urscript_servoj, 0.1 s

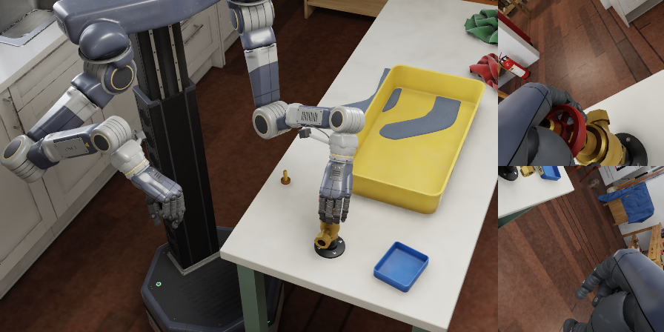R joints 80 65 -74 120 66 -75 -20, 444 -278 279, 24 -24 -94, 71 71 0, 14, tips 15 26 125, 15 67 125, 6 44 74, -10 40 66, -21 39 60. L joints -12 30 20 86 21 -93 -53, 533 125 141, -1 0 -100, -63 78 0, 48, tips 15 -16 124, 21 -78 125, 4 -78 125, -13 -79 122, -28 -81 109. Torso joints 677. Base. Camera 1482 -633 1405, -65 36 -67, 54 84 -7
servoj([1.3991, 1.1287, -1.2836, 2.1000, 1.1516, -1.3152, -0.3446]) # right
rq_move(217) # right
set_thumb([0.015, 0.026, 0.125]) # right
set_index([0.015, 0.067, 0.125]) # right
set_middle([0.006, 0.044, 0.074]) # right
set_ring([-0.010, 0.040, 0.066]) # right
set_little([-0.021, 0.039, 0.060]) # right
servoj([-0.2074, 0.5276, 0.3435, 1.4954, 0.3695, -1.6318, -0.9218]) # left
rq_move(129) # left
set_thumb([0.015, -0.016, 0.124]) # left
set_index([0.021, -0.078, 0.125]) # left
set_middle([0.004, -0.078, 0.125]) # left
set_ring([-0.013, -0.079, 0.122]) # left
set_little([-0.028, -0.081, 0.109]) # left
set_torso([0.677])
set_base([0.000, 0.000, 0.0000])

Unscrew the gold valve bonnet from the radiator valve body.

servoj([1.3999, 1.1289, -1.2834, 2.1010, 1.1521, -1.3160, -0.3444]) # right
rq_move(218) # right
servoj([-0.0886, 0.6839, 0.2613, 1.2431, 0.4949, -1.8261, -1.3441]) # left
rq_move(145) # left
set_thumb([0.015, -0.021, 0.124]) # left
set_index([0.021, -0.075, 0.125]) # left
set_middle([0.004, -0.076, 0.125]) # left
set_ring([-0.013, -0.075, 0.122]) # left
set_little([-0.028, -0.078, 0.109]) # left
set_base([0.000, 0.000, -0.0001])
